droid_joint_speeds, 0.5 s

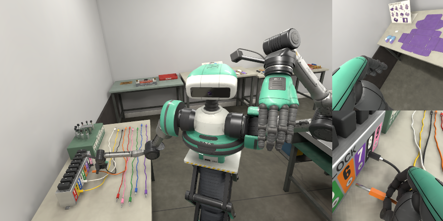R joints -4 26 60 74 -13 -80 99, 130 -769 848, 26 -21 -94, -86 -49 -13, 0, tips 18 37 106, 19 54 108, 7 45 63, -10 43 56, -22 42 51. L joints 128 45 -65 87 88 -115 41, 406 222 1500, 0 0 -100, -100 0 0, 96, tips 15 12 123, 21 -106 124, 4 -106 125, -13 -107 122, -28 -104 102. Torso joints 371. Base. Camera 887 200 1766, -81 -42 -40, -42 90 -9

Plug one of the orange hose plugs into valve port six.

[0.01, 0.02, -0.01, -0.05, 0.00, 0.03, 0.01, 1.00, -0.002, -0.010, 0.008, -0.002, 0.008, 0.008, 0.000, 0.000, 0.000, 0.000, 0.000, 0.000, -0.001, 0.003, -0.001, 0.00, 0.00, 0.00, 0.00, 0.00, 0.00, 0.00, 0.00, 0.000, 0.000, 0.000, 0.000, 0.000, 0.000, 0.000, 0.000, 0.000, 0.000, 0.000, 0.000, 0.000, 0.000, 0.000, 0.000, 0.000, 0.000, 0.000]
